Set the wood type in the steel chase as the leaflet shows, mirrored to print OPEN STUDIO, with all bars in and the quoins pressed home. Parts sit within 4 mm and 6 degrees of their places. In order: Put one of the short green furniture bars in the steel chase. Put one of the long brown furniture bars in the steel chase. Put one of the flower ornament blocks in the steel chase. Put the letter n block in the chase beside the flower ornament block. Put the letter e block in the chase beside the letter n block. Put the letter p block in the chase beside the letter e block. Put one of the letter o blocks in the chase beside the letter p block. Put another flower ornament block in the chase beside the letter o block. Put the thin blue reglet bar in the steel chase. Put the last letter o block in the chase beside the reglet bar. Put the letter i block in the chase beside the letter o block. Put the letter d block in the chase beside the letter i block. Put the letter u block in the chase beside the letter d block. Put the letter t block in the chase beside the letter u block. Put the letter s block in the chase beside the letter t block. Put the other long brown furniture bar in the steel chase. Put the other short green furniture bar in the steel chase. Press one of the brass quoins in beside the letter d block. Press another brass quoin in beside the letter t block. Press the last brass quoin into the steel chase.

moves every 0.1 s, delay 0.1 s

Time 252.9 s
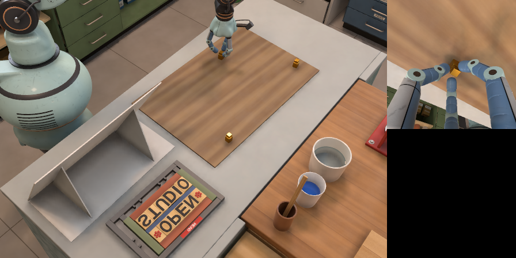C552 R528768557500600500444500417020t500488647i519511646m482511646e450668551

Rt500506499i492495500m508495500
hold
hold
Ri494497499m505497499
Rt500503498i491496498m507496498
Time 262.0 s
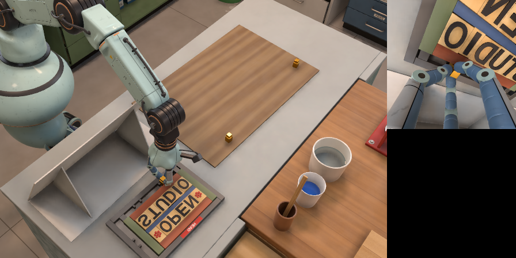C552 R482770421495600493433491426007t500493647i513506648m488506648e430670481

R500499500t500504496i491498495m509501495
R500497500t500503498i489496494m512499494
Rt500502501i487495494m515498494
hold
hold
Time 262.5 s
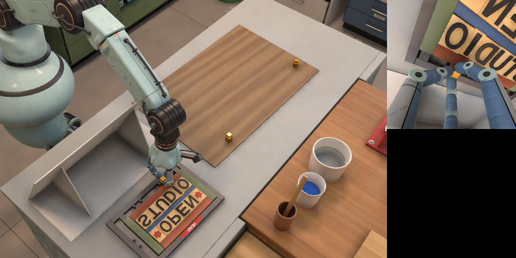C552 R482770421495600494433492426007t500495644i512507647m487507647e430670481

hold
Rt500493501i506504500m494504500
Rt500488501i509505499m491505499
Rt500485501
Rt500496501m493504500
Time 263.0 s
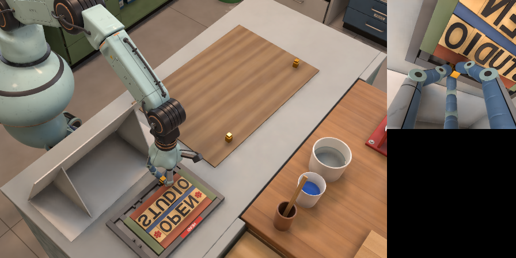C552 R482769421495600494433492426016t500489646i516509647m484509647e430670481

Rt500503500i501500500m499500500
Rt500506500i498499500m502499500
Rt500504500m503498500
Rm503499500
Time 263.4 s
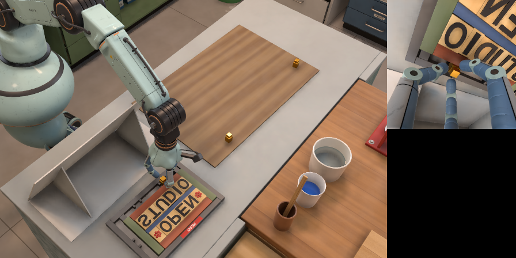C552 R482769421495600494433492426025t500486646i520512646m479512646e430670481

hold
hold
hold
R499494500
R501487501
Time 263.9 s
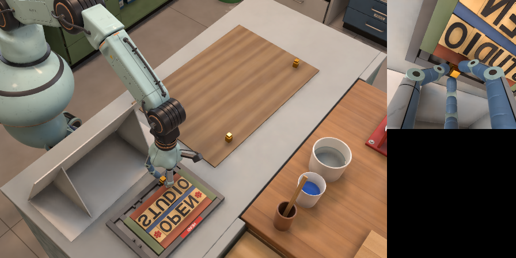C552 R482769421495600494433492426020t500488646i518511646m482511646e430670481

R508477507499500498500
R517471515497500496500
R529477525495501494500
R539487533494501491500
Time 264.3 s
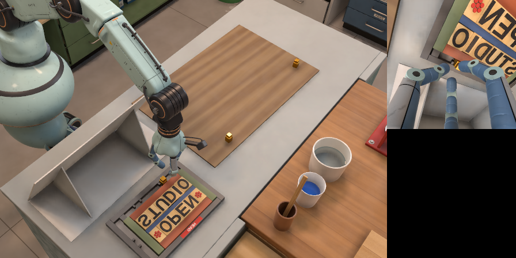C552 R487759426499600490432492427020t500488646i518511646m482511646e429664485

R542494535493501488500
R541497536491501487500
R542499537491500486500
R543501537491500486500
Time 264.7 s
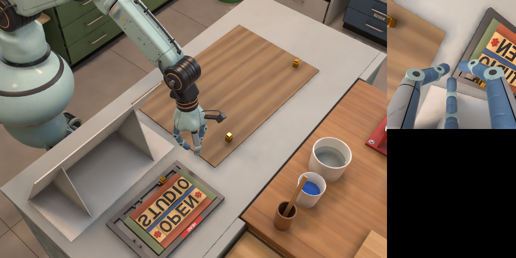C552 R506756441516596479430496428020t500488646i518511646m482511646e432657498

R543503536492501488500
R539504534493501491500
R531510526496500494500
R522514518
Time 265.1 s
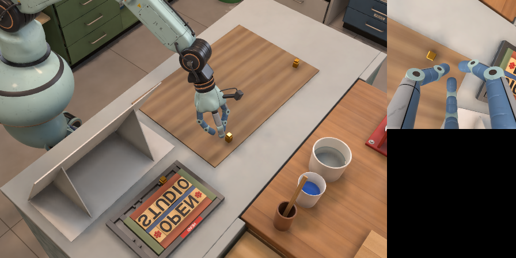C552 R523758456530590468429499429020t500488646i518511646m482511646e437657509

R511510509
R503503502500500499500
hold
hold
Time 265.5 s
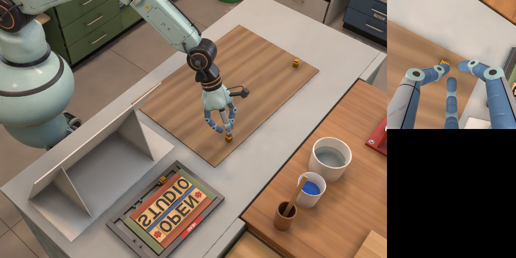C552 R528761459532589468429500429020t500488646i518511646m482511646e440661511

Rt500489500i492495500m508495500
Rt500486500i492495501
Rt500485500i491495500m508495500
Rt500486500
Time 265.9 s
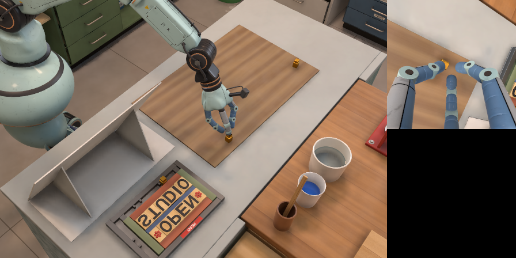C552 R528761459532589468429500429018t500477647i513507647m488507647e440661511

Rt500491500
hold
hold
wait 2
R499513498
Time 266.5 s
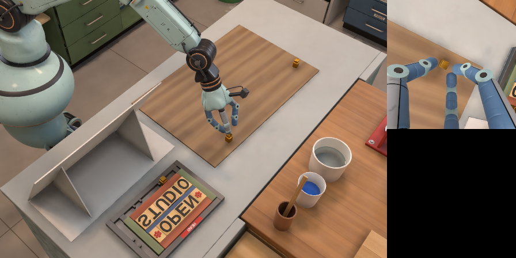C552 R528761459532589468429500429020t500466647i509505647m491505647e440661511

R498525496499501500500
R499527497
R500521499
R499511500
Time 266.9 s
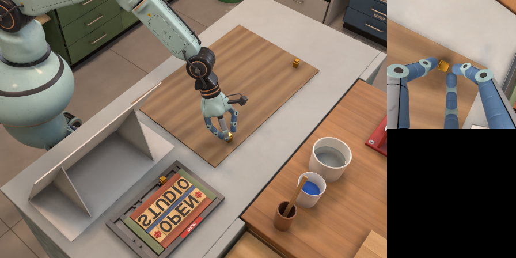C552 R527769458532589467429500430020t500466647i508505647m491505647e442665510

hold
R500500500
hold
Rt500510500
Rt500511500
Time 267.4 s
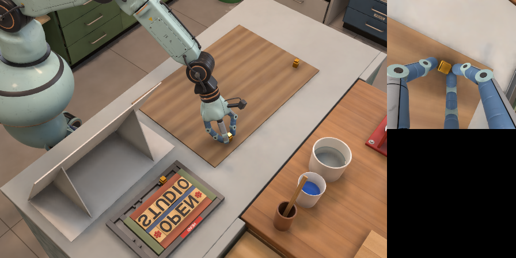C552 R527772458532589467429500430020t500466647i508505647m491505647e443667510

hold
Rt500507500
Rt500509499i500499500m501499500
Rt500511498i500498500m501498500
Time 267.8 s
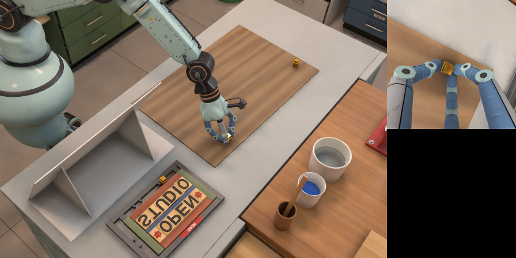C552 R527772458532589467429500430015t500475647i508506647m491506647e443667510

Rt500511496i500496500m502496499
Rt500510495i500494499m502493498
Rt500509494i500491498m502491497
Rt500508493i499489497m502489496
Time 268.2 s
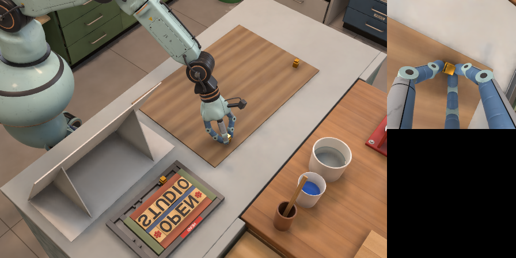C552 R527772458532589467429500430014t500478647i509507648m492508647e443667510

hold
hold
hold
hold
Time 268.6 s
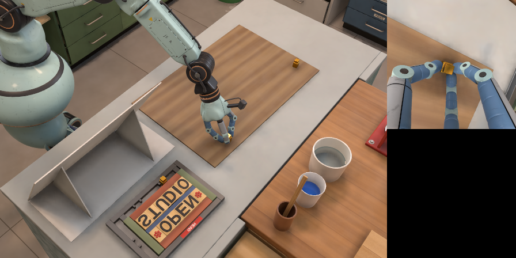C552 R527772458532589467429500430014t500475645i510504647m491504646e443667510

Rt500500504i493502497m500508502
Rt500501505i489503495m500515503
R500499500t500503504i486503493m500518503
Rt500502503i487499493m501515502
